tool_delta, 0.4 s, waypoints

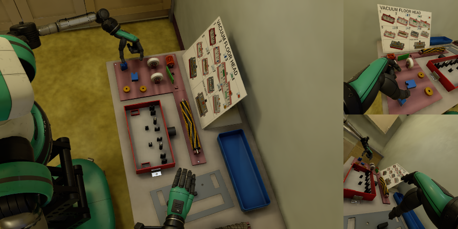R 87 1221 374, 15 77 62, 16 -64 75, 96, tips 15 -12 123, 21 106 124, 4 106 125, -13 107 122, -28 104 102. L -101 1326 981, 14 73 -67, -98 1 -19, 43, tips 15 -6 125, 15 -83 125, 7 -44 74, -10 -40 66, -22 -39 60. Base. Camera 2171, 5 88 47, 100 -5 0

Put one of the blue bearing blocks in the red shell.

R500500500500499500500t500500500i500500500r500500500l500500500 L485501520497500505484t500486500i500515500m500500500r500500499l500500500 B500500500
